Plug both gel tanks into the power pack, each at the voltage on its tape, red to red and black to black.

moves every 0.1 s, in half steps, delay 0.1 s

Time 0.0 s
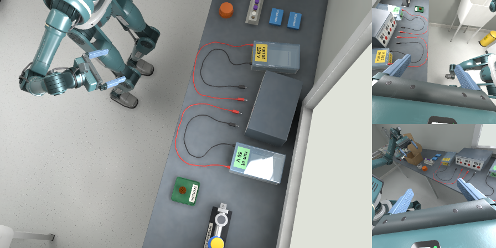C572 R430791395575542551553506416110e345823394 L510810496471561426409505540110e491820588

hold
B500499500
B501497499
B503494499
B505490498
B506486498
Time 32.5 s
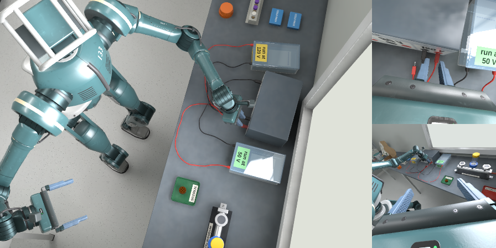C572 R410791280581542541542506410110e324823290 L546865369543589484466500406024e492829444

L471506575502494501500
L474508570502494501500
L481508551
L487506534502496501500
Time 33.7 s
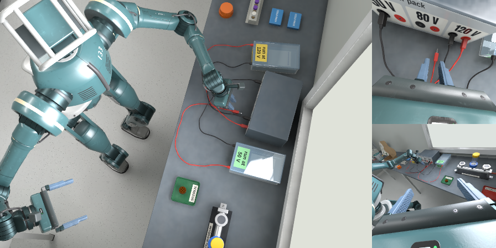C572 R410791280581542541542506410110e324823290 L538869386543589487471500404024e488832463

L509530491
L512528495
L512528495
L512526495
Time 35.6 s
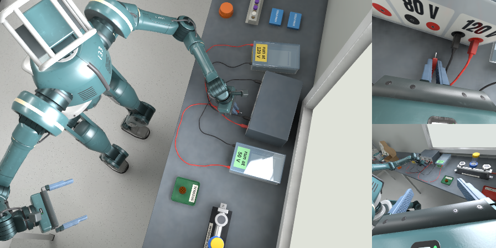C572 R410791280581542541542506410110e324823290 L543880384542590487471499404011e487835459

L501452503
L504440506
L511444519
L521456538500502500500
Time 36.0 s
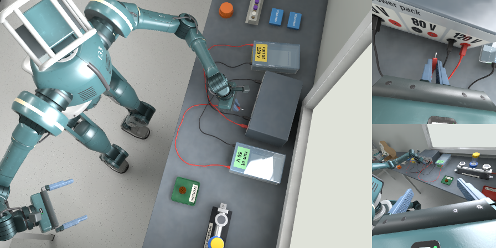C572 R410791280581542541542506410110e324823290 L543870385542590487471499404011e489832460

L535476560500504500500
L545492576500504500500
L545502579500504500500
L539506569499504497500
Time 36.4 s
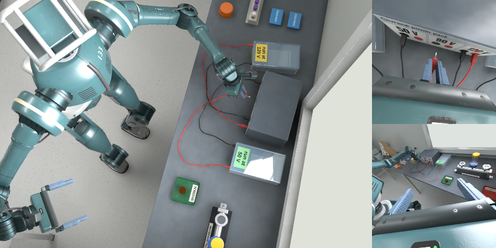C572 R410791280581542541542506410110e324823290 L551865399542590486469499405011e489828468

L531514549
L522524531500502500500
L513528513
L507526504
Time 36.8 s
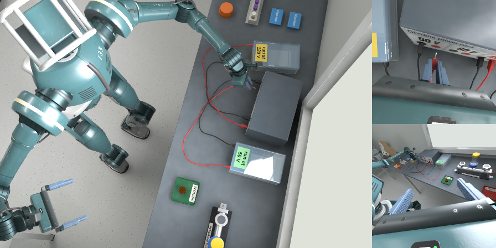C572 R410791280581542541542506410110e324823290 L557869408542589485467499406011e487826475

L501518498
hold
hold
hold
L508500497
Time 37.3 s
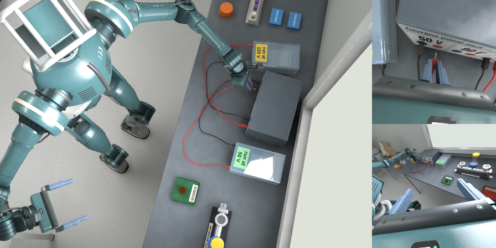C572 R410791280581542541542506410110e324823290 L558872408542589485467499406011e486827475

L513502496
L516502495
L514500494
L513498496
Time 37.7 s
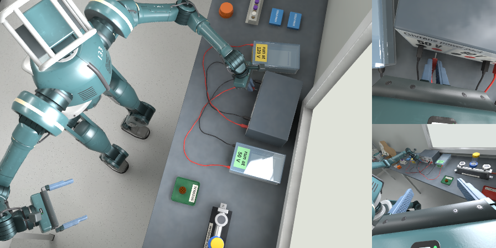C572 R410791280581542541542506410110e324823290 L560872407542589485467499406011e487827473

L513500496
L513502496
L514504494
L519504494
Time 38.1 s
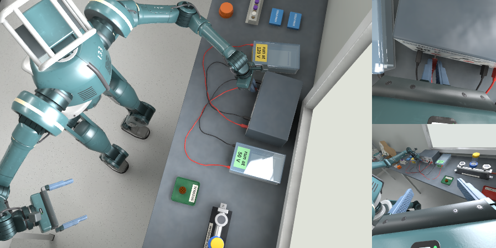C572 R409791280581542541542506410110e324823290 L562872407542589485467499406011e488827470

L519504494
L521506493
L522506491497500496500
L519506494
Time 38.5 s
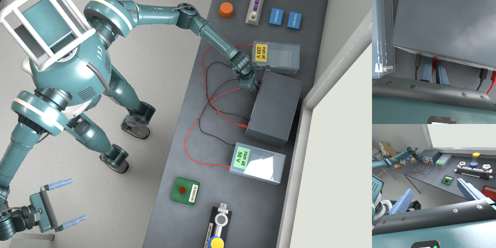C572 R409791280581542541542506410110e324823290 L564872406542590485467500406011e489827468

hold
hold
L508502497
L500500500
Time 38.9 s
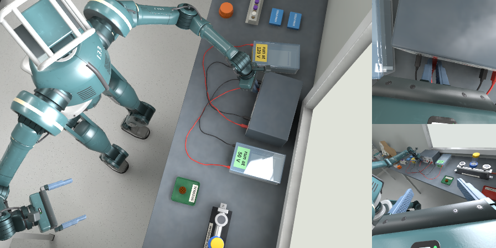C572 R409791280581542541542506410110e324823290 L565872406542590485467499406011e489827468

L497500501499500497500
L496498500
hold
hold
hold
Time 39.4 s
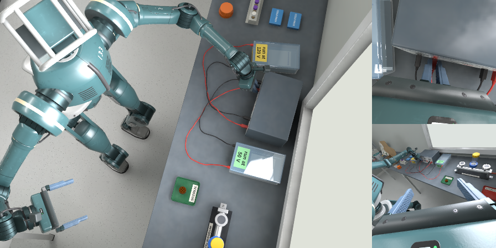C572 R410791280581542541542506410110e324823290 L564872406543589484467499406011e489827469

L498498499500500500513
L500498500
L500498500
L499498502
L495488502
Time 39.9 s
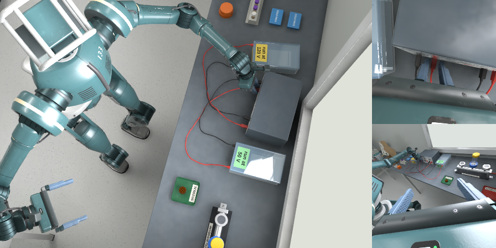C572 R410791280581542541542506410110e324823290 L564872406543589484467499406024e489827469

L487476504
L471460508
L456448512500500500540
L436442515500500500540
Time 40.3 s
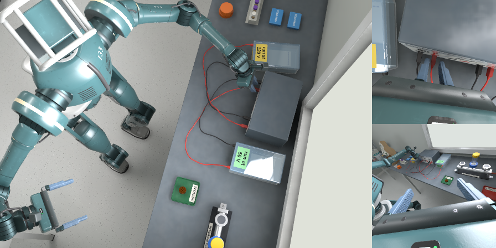C572 R410791280581542541542506410110e324823290 L561867407543589484467499406024e489825472

L422442517500500500540e482486549
L413446517499500502540
L413446517499500502540
L421452514502500501540
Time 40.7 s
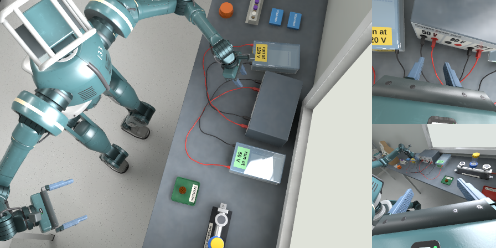C572 R410791280581542541542506410110e324823290 L545854410543589484467499406053e485822483

L434460512502500501540
L451472509499500502539
L468480506
L485490504
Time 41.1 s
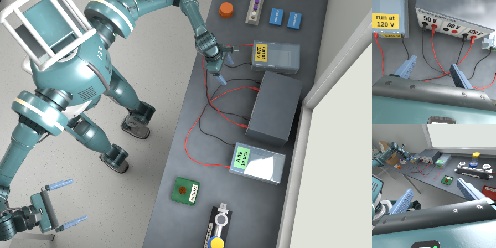C572 R410791280581542541542506410110e324823290 L531846413543589484467499406089e482818490

hold
hold
hold
hold
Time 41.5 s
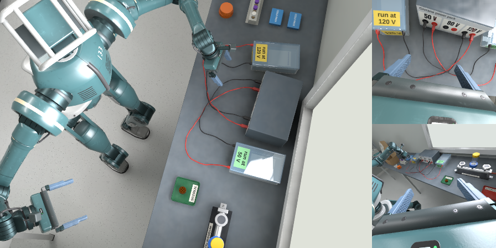C572 R410791280581542541542506410110e324823290 L529844413543589484467499406110e482817491

hold
hold
hold
hold
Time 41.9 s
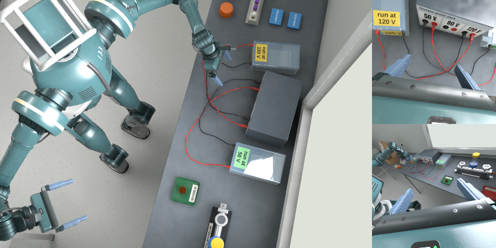C572 R410791280581542541542506410110e324823290 L529844413543589484467499406110e482817491

hold
hold
hold
hold
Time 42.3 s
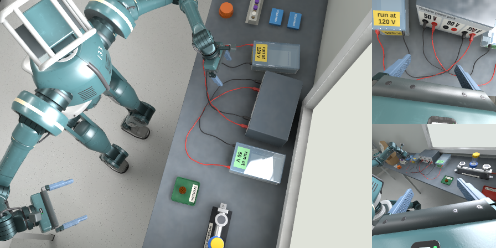C572 R410791280581542541542506410110e324823290 L529844413543589484467499406110e482817491

done
